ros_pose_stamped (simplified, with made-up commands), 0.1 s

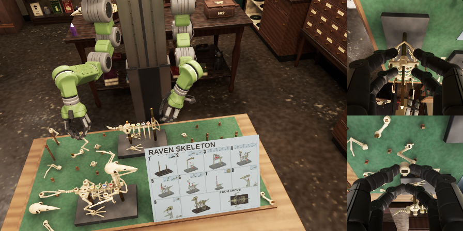R 536 -314 199, 28 -2 -96, 0 100 -2, 10, tips 18 -14 146, 18 13 146, -18 5 145, -18 -5 145. L 477 52 192, 0 -46 -89, 100 1 -1, 24, tips 18 20 147, 18 -20 146, -18 -19 146, -18 19 146. Base. Camera 1310 14 979, -73 7 -69, 13 99 -4
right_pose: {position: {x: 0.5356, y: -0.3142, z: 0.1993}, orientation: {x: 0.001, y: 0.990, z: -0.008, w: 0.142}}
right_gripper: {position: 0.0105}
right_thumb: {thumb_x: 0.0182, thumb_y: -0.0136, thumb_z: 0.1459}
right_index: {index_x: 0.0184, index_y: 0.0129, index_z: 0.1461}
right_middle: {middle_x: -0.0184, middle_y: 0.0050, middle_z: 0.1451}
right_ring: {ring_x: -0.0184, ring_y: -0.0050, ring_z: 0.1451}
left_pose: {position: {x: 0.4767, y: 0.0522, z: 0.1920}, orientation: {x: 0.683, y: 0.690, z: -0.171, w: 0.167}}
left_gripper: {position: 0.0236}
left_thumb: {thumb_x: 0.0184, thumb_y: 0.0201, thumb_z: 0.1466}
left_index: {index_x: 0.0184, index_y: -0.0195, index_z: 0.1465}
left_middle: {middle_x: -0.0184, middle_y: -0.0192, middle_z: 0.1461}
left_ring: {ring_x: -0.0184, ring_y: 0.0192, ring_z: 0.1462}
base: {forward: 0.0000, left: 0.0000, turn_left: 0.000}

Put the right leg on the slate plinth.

right_pose: {position: {x: 0.5342, y: -0.2594, z: 0.2055}, orientation: {x: 0.002, y: 0.990, z: -0.005, w: 0.144}}
right_gripper: {position: 0.0000}
right_thumb: {thumb_x: 0.0182, thumb_y: 0.0056, thumb_z: 0.1365}
right_index: {index_x: 0.0184, index_y: -0.0158, index_z: 0.1307}
right_middle: {middle_x: -0.0184, middle_y: -0.0197, middle_z: 0.1297}
right_ring: {ring_x: -0.0184, ring_y: 0.0197, ring_z: 0.1297}
left_pose: {position: {x: 0.4769, y: 0.0524, z: 0.1921}, orientation: {x: 0.683, y: 0.690, z: -0.170, w: 0.167}}
left_gripper: {position: 0.0237}
left_index: {index_x: 0.0184, index_y: -0.0197, index_z: 0.1461}
left_middle: {middle_x: -0.0184, middle_y: -0.0196, middle_z: 0.1462}
left_ring: {ring_x: -0.0184, ring_y: 0.0196, ring_z: 0.1463}
